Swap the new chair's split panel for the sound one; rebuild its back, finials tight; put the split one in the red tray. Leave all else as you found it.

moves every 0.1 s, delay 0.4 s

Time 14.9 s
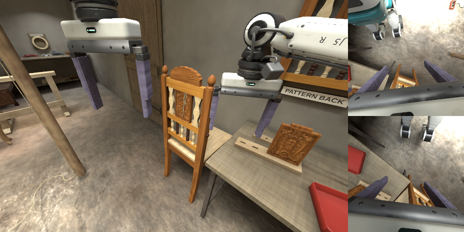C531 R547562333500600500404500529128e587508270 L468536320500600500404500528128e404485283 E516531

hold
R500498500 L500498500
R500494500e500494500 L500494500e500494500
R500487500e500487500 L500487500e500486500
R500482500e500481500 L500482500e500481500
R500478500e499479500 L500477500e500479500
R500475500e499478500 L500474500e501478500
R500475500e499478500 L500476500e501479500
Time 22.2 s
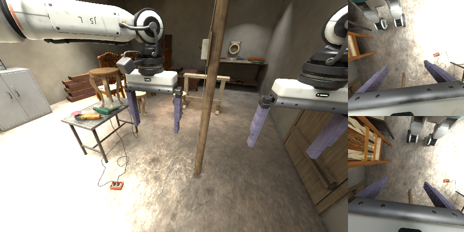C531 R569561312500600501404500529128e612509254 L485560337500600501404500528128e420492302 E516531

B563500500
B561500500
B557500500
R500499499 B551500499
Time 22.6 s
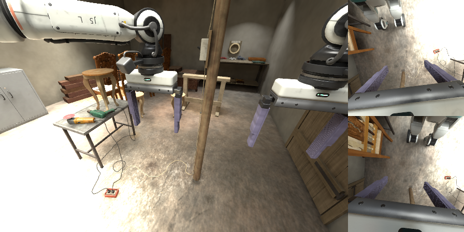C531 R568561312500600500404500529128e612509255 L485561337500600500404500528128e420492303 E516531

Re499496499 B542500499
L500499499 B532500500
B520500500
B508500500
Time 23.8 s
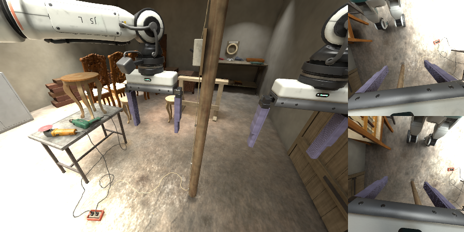C531 R569561312500600500404500529128e611508250 L485561337500600500404500528128e420492300 E516531

B508500451
L501500500500501500500 B509499446
B509499441
B510499437
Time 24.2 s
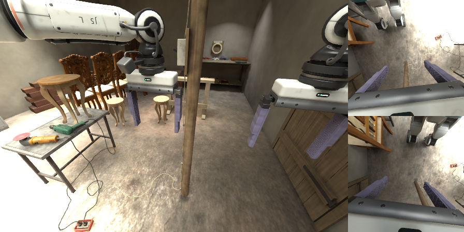C531 R569561311500600500404500529128e611508251 L485561337500600500404500528128e420492300 E516531

B510500433
R500500500 B511500429
B511499426
B512499424
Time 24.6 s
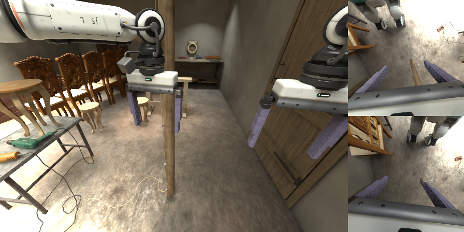C531 R569561311500600500404500529128e612508248 L485561337500600500404500529128e422492302 E516531

B512499422
B512499420
B513499418
R501500499 B513499417
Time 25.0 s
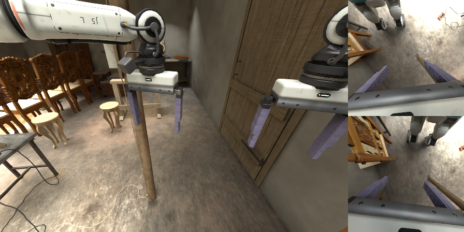C531 R569561311500600500404500529128e611508251 L485561337500600500404500529128e420492300 E516531

B513499417
B513499418
B512499419
B512499420
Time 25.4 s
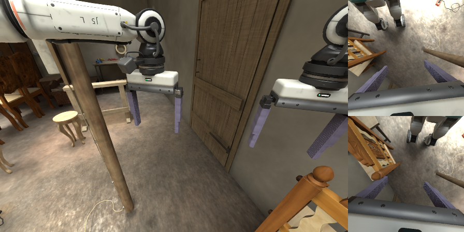C531 R569561311500600500404500529128e613508247 L485561337500600500404500529128e423492303 E516531

B512499421
B512499423
B512499425
B511499428
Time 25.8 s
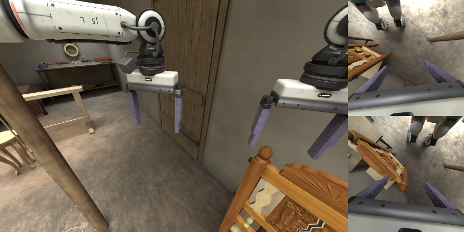C531 R569561311500600500404500529128e612508247 L485561337500600500404500529128e423492303 E516531

B510500432
B510500436
B510500440
R499500501 B509499444
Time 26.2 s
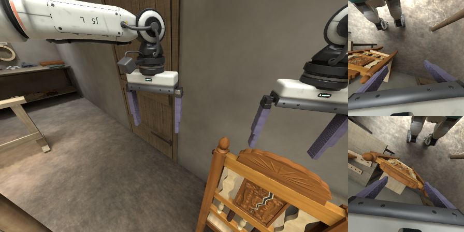C531 R569561311500600500404500529128e612508248 L485561337500600500404500529128e423492302 E516531

B508499449
B507500454
B506500460
L499500500 B505500465
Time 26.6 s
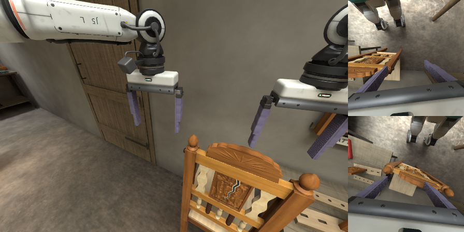C531 R569561311500600500404500529128e612508248 L485561337500600500404500529128e422492302 E516531

B504500471
B504500477
L499500500 B503500483
R499500501 L498500500 B502500490
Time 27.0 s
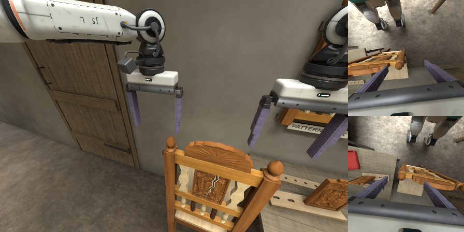C531 R569561311500600500404500529128e611508249 L485561337500600500404500529128e421492301 E516531

B500500496
hold
hold
hold
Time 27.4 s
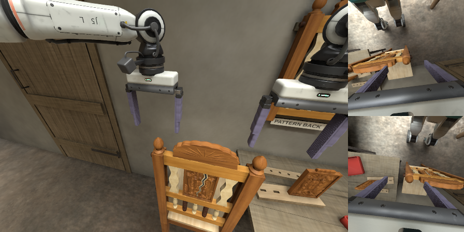C531 R569561311500600500404500529128e611508251 L485561337500600500404500529128e420492300 E516531

L501500501500499500500
L500500500
hold
hold
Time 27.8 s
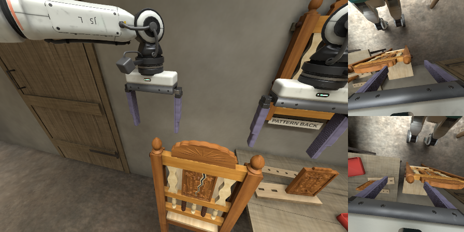C531 R569561312500600500404500529128e611508251 L485561336500600500404500529128e419492300 E516531

hold
E493502
E471508
E438517
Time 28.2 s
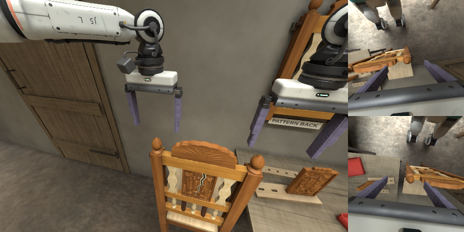C531 R569561312500600500404500529128e611508251 L485561336500600500404500528128e419492300 E516531

E408525
E392529
E395528
E418522
E451514
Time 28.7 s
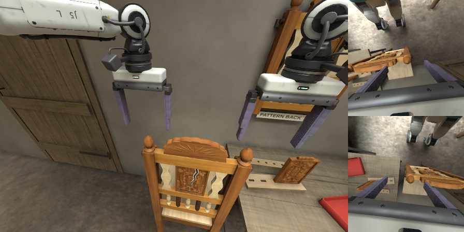C533 R559560319500600500402500518128e608508263 L473560335500600500402500518128e412491291 E510533

hold
hold
hold
hold
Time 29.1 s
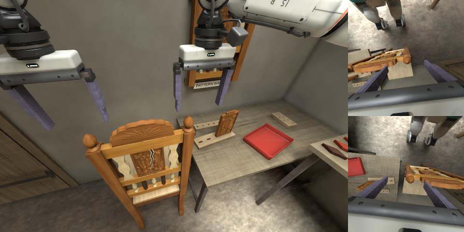C540 R512558338500600500404500471128e580505311 L428558313500600500404500471128e394489246 E483541

hold
hold
R501506502500515500500 L496505499500484500500
R502511504500531500500 L493511497500468500500
R502513504500535500500 L492513497500463500500e494504496
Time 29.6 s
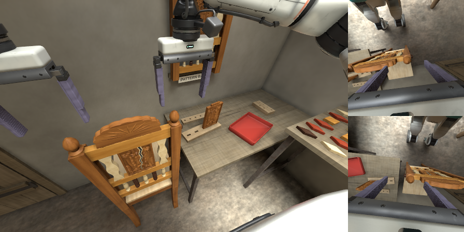C541 R507558339500600500406500467128e576505315 L424557309500600500406500466128e393489241 E480541

R502513504500535500492 L491512497500463500492e492506497
R502513504500536500500 L491512497500463499500e490509497
R502513504500536500464 L491512497500463500464e492508497
R502512504500535500500 L491512497500463500500e491509497
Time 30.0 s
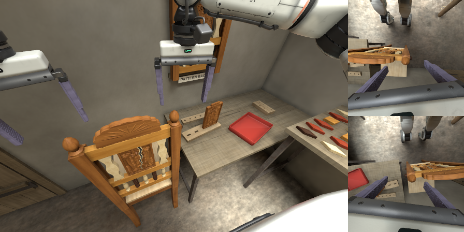C541 R507561340500600500400500503128e577505315 L422561309500600500426500433128e392489240 E480541

R502512505500535500460 L492512497500463500460e492508497
R502514504500535500460 L492512497500463500460e491510497
R501517503500534500460 L492514497500464500460
R501521502500529500477 L494519498500469500500
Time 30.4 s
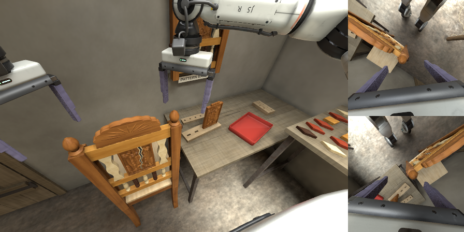C541 R508567342500600500416500555111e578506315 L418567307500600500474500404107e388493238 E480541

R501526501500522500500e501504501 L496523499500477500500e492513502
R500530501500512501500 L498529499500488500500
R498531500 L499534500500496500500
R499531500 L501535501
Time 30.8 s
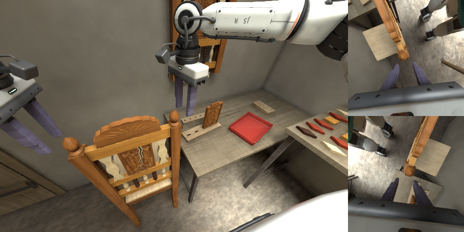C541 R509575343501600500453501588048e578507315 L414573306500600500526500404047e385496238 E480541

R499530500501500500500 L502533500e493520507
R499526500 L501529500
R500520500500500500500 L500523500
R501511500 L500513500
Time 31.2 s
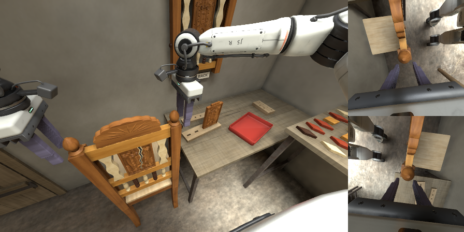C541 R509587343500600499463500593048e578510316 L414586306500600500537500407047e383501239 E480541

R500503500 L500504500
hold
hold
R500500500500500500464 L500499500500500500465
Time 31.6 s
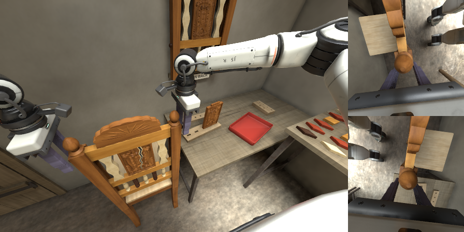C541 R508598344500600500463500593048e578515318 L414598306500600500537500407047e381509242 E480541

hold
L500500500
hold
hold
hold
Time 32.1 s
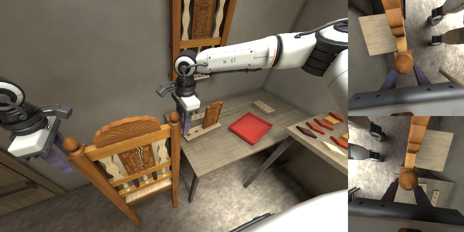C541 R508598344500600500463500593048e578515318 L414598306500600500537500407047e380509242 E480541

hold
R503500501 L497500499
R506500502 L494500498500500500490
R508500503 L491500497
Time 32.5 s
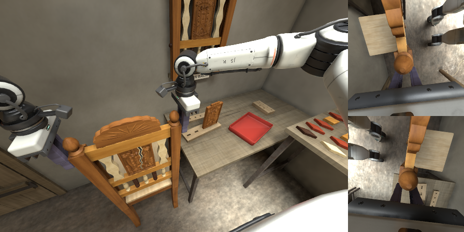C541 R508598344500600500463500593020e578515318 L414598306500600500537500407020e380509242 E480541

R508500503 L491500496
R508500504 L491500496
R509500504 L490500496
R509500504 L490500496
R508500503 L491500497
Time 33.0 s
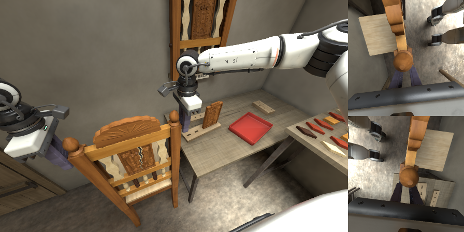C541 R510598344499600500463500593020e580515318 L412598305500600500537500407020e379509240 E480541

L494500498
R503501501 L496500499
hold
hold
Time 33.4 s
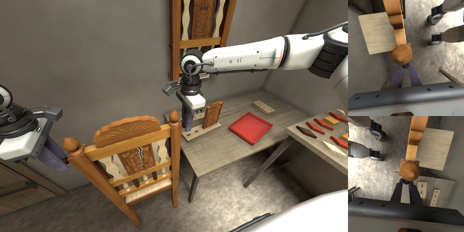C541 R513597345499600500463500593020e581516317 L410598304500600500537500407020e378510239 E480541

L500500500500500500500
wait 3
R501500501500500499532 L500500500500500500532
hold
hold
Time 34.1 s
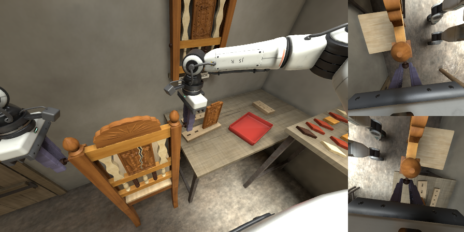C541 R514598346500600500463500593020e582516317 L409598304500600500537500407020e378510238 E480541

hold
hold
hold
L500499500
R498489499 L501488501
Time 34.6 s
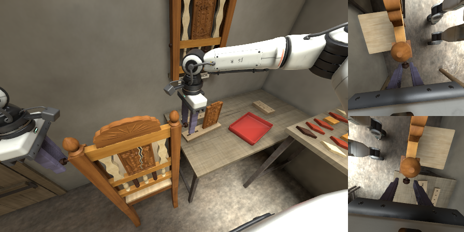C541 R514598346500600500463500593052e582516317 L409598304500600500537500407036e378510238 E480541

R496475498 L502475501
R494469497 L504469502
R493470497 L507471502
R487477495 L513478505
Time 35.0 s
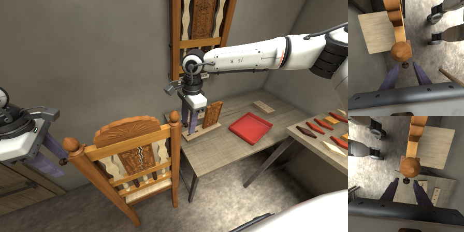C541 R514596346500600500463500593052e582515317 L409595304500600500537500407052e378509237 E480541

R481486492 L519485508
R475493490 L525492511e515490518
R472497489 L528498512e516491520
R480500492 L520501508
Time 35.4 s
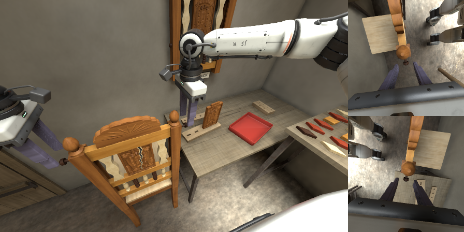C541 R510583344500600500463500593052e579510316 L412583305500600500537500407052e380505238 E480541

R492501497500500501500
R499500499 L501500500
hold
R500500500500500500496 L500499500500500500496
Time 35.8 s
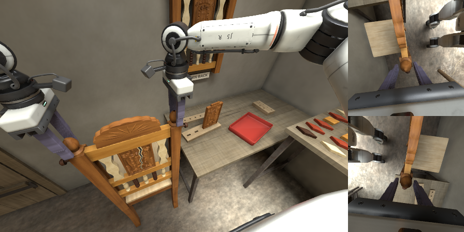C541 R500581340501600500463500593052e572508317 L422581309500600500537500407052e385502244 E480541

R500500500500501500500
R500500500500503500472 L500500500500500500472
hold
hold
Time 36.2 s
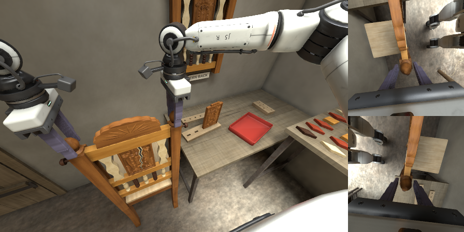C541 R500582340500600500463500593052e571508318 L423582309500600500537500407052e386502245 E480541

hold
R500500500500500500500 L500500500500498500500
R500500500500484500500 L500500500500482500500
R500500500500462500500e500503501 L500500500500462500500
R500500500500451500500 L500500500500451500500
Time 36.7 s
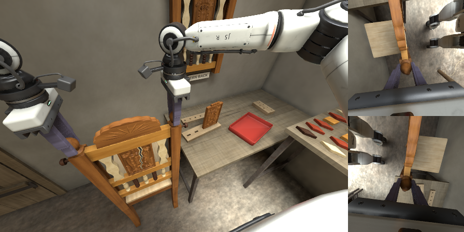C541 R499582340500600500465500594036e571508318 L423581309500600500537500407035e386502245 E480541

R500500501500449500500 L500500500500449500500e507489499
R500500501500449500500 L500500501500449500500
R500500501500449500500 L500500501500449500500e502498500
R500500501500449500500 L500500500500449500500
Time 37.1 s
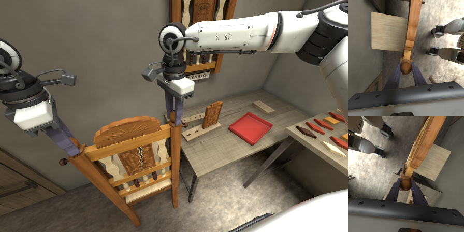C541 R500581340500600500427500568036e571510318 L423581309500600500575500434035e387500245 E480541

R500500501500449500500e500504501 L500500500500449499500e499501500
R500500501500449500500 L500500501500449499500
R499500501500449500500 L500500501500449499500e499501501
R499500501500450500500 L500500501500449499500
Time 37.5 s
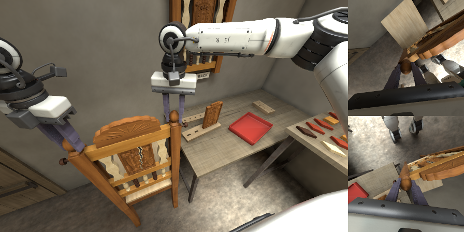C541 R500581340500600500400500496036e572513319 L423581310500600500600500507035e389497245 E480541

R499500501500451500500 L500500501500451499500e501499500
R499500501500466500500 L500500501500467500500
L499500501500487500500
hold
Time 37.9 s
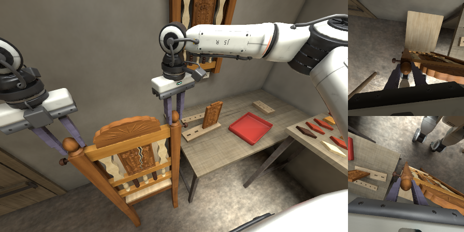C541 R500581340500600500431500427036e572516320 L423581309500600500566500575035e389497245 E480541

hold
R499500500500500501512 L499500500500500500512
hold
hold
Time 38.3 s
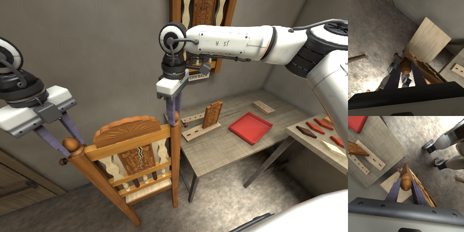C541 R500581340501600500456500410036e572517320 L423581310500600500541500591035e389496245 E480541

hold
hold
L501500500
R500500500500509500500 L501500500500508500500
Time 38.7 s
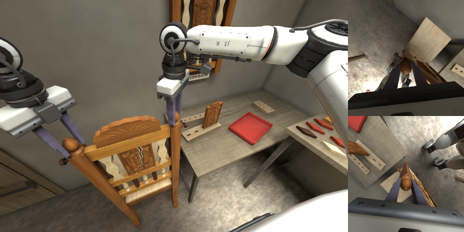C541 R500581340500600500456500410048e572517320 L423581309500600500541500591047e389496245 E480541

R500500500500532499500e498495499 L500501500500526500500
R500500500500551499500 L500501500500540500500
R499500500500557500500e500493498 L500500500500545500500
R500500500500558501500 L500500500500545500500
R500500500500558500500e500491497 L500500500500545500500
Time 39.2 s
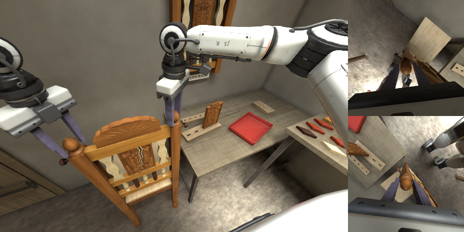C541 R500581340500600500451500413048e572517320 L423581310500600500545500589047e389497245 E480541

R500500500500557500500 L500500500500546500500
R500500500500557500500 L499500500500546500500
R500500500500558500500 L500500500500545499500
R500500500500558500500e498490497 L500500500500545500500
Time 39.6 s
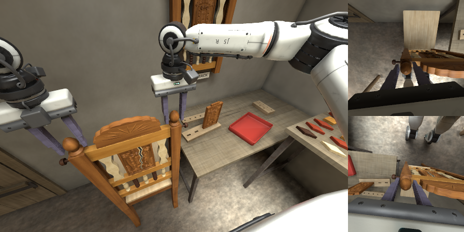C541 R500581340500600500401500488048e572513319 L423581310500600500593500536047e386502245 E480541

R500500500500558500500 L500501500500546500500
R500500500500558500500 L500500500500546500500e498505500
R500500500500558500500 L500500500500545500500
R500499501501558500500e498488495 L500500500500545500500
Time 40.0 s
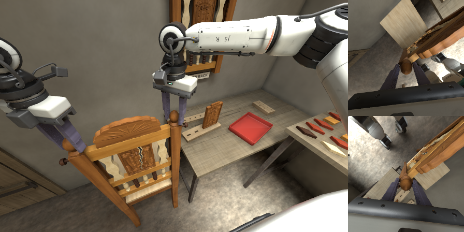C541 R499581340500600500428500569048e571509318 L423581310500600500594500467047e384506246 E480541

R500500500500557500500 L500500499500546500500
R500500499500557500500 L500500499500546500500
R500500500500558500500e497488495 L500500500500546500500e498505500
R500500500500558500500 L500500500500546500500
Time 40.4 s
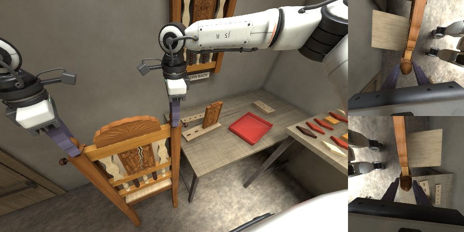C541 R500581340500600500508500600048e570505316 L423581310500600500550500414047e383509246 E480541

R500500500500558500500 L500500500500545500500
R500500500500557500500 L500501500500545500500
R500500500501557500500e494486492 L500500500500546500500e499504500
R500500500500558500500e494489494 L500500500500546500500
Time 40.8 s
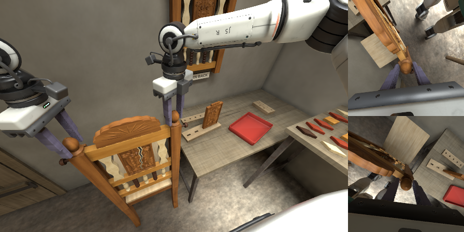C541 R500581340500600500583500556048e569500314 L423581309500600500482500402047e382512246 E480541

R500499500500558500500e497495498 L500500500500545500500
R500500500500558500500e500501501 L500500501500545500500
R500501500500558500500 L500500500500546500500
R501500500500557500500 L500500500500546500500
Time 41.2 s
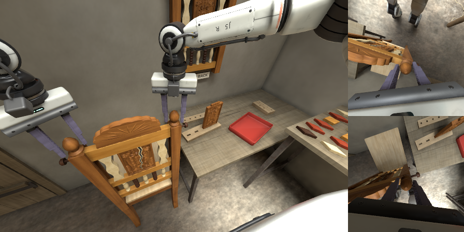C541 R500581340500600500599500483048e567496312 L423581309500600500428500430047e381514247 E480541

R500499500500548500476 L500500500500538500476
R500500500500526500500 L499500500500520500500
hold
hold
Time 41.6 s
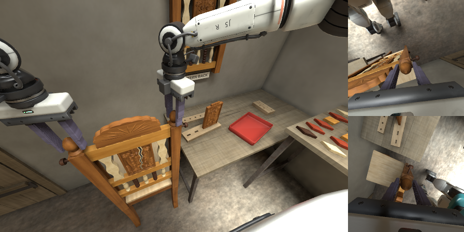C541 R500581340500600500538500408048e566493310 L423581309500600500400500502047e380517247 E480541

hold
hold
R500500500500491500500 L499500500500491500500
R500500500500468500500 L499500500500468501500e501493498
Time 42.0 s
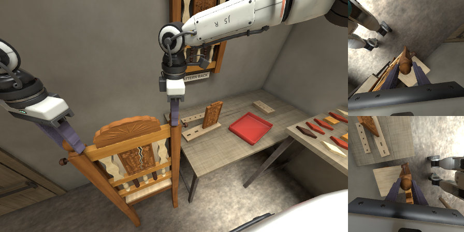C541 R500581340500600500505500400036e565492310 L423581310500600500404500528044e380518248 E480541

R500500500500449500500 L499500500500449501500
R500500500500443500500 L499500501500442500500
R500500500500442500500 L499500500500441500500e502492499
R500500500500442500500 L499500500500441501500
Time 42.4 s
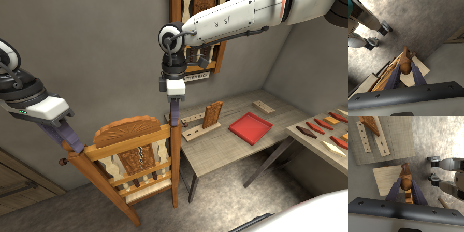C541 R500581340500600500518501402036e566494311 L423581309500600500401501516035e381516247 E480541

R500500500500442500500 L499500500500442500500
R500500500500442499500 L499500500500442500500e503491499
R500500500500442500500 L499500500499441500500
R500500500500442500500 L499500500499441500500
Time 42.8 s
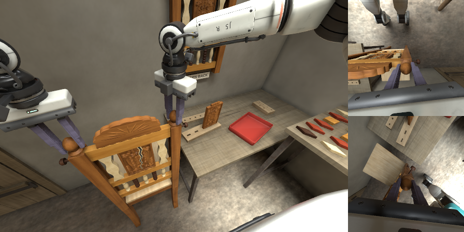C541 R500581340500600500587500451036e569500314 L423581309500600500424500435035e381513247 E480541

R499500500500442499500e500509504 L499500500499442500500
R499500500500441500500 L499500500499442500500
R499500500500441500500e501507503 L499500500499442500500e505489500
R499500500500442500500 L499500500499442500500
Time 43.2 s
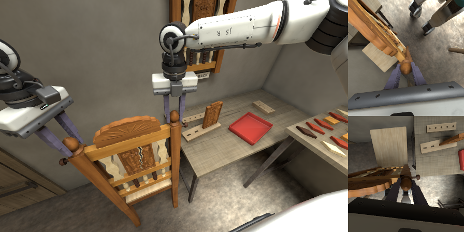C541 R500581340500600500593500536036e571505316 L423581310500600500504500400035e382510246 E480541

R499500500500442500500 L499500500499442500500
R499500500500442500500 L499500500499442499500e505489499
R499500500500442500500 L500500500500441499500
R499500500500442500500e501507502 L500500500500441499500
